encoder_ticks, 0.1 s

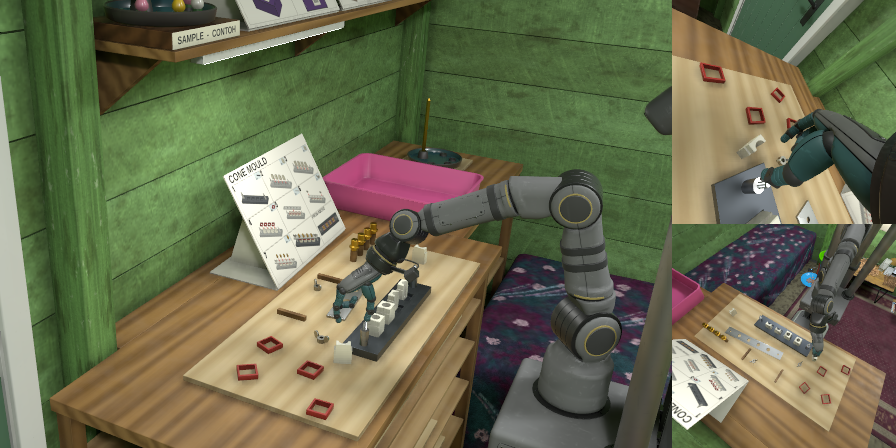R joints -38 7 -31 111 33 34 -48, 487 123 104, -2 -2 -100, 83 56 -2, 29, tips 13 11 105, 13 68 106, 5 37 62. Torso joints 425. Base. Camera -1 1325 854, 38 -84 -39, -90 -43 5
1614,2128,1699,3308,2424,2438,1498,29,13,11,105,13,68,106,5,37,62,425,0,0,2048

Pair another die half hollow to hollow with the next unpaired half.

1548,2154,1700,3334,2333,2323,1716,29,13,11,105,13,68,106,5,37,62,425,0,0,2048
